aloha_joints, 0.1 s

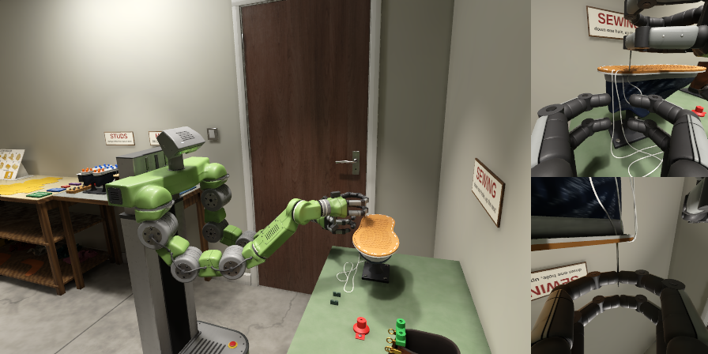R joints -18 34 47 54 41 -56 -93, 764 115 1055, 80 61 0, -61 80 0, 0, tips 18 -7 130, 18 5 130, -18 6 130, -18 -6 130. L joints 5 -7 67 71 49 -55 79, 715 147 950, 94 -34 0, -34 -94 0, 22, tips 18 19 130, 18 -19 131, -18 -19 131, -18 19 131. Torso joints 411. Base. Camera 890 -1037 1444, -40 89 -24, 92 40 -5
[0.083, -0.117, 1.165, 1.246, 0.853, -0.956, 1.382, 0.17, 0.018, 0.019, 0.130, 0.018, -0.019, 0.131, -0.018, -0.019, 0.131, -0.018, 0.019, 0.131, -0.321, 0.595, 0.812, 0.949, 0.712, -0.972, -1.624, 0.00, 0.018, -0.007, 0.130, 0.018, 0.005, 0.130, -0.018, 0.006, 0.130, -0.018, -0.006, 0.130, 0.411, 0.000, 0.000, 0.000]

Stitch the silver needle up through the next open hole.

[0.158, -0.218, 1.203, 1.340, 0.950, -1.026, 1.365, 0.17, 0.018, 0.019, 0.130, 0.018, -0.019, 0.131, -0.018, -0.019, 0.131, -0.018, 0.019, 0.131, -0.339, 0.554, 0.900, 0.966, 0.556, -1.018, -1.369, 0.00, 0.018, -0.005, 0.129, 0.018, 0.000, 0.127, -0.018, 0.001, 0.127, -0.018, -0.001, 0.127, 0.411, 0.000, 0.000, 0.000]
